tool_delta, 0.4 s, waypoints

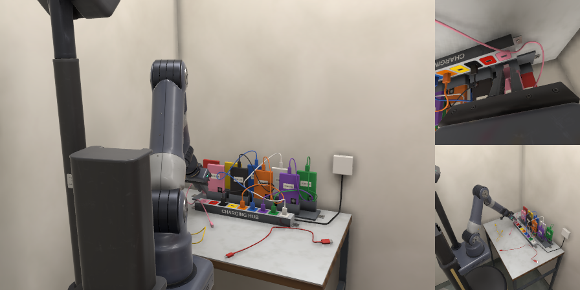R -62 503 1449, 28 75 59, -90 -1 44, 15. Base. Camera 590, 0 22 97, 100 1 0

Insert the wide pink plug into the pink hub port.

R508500509500502500485 B500500500
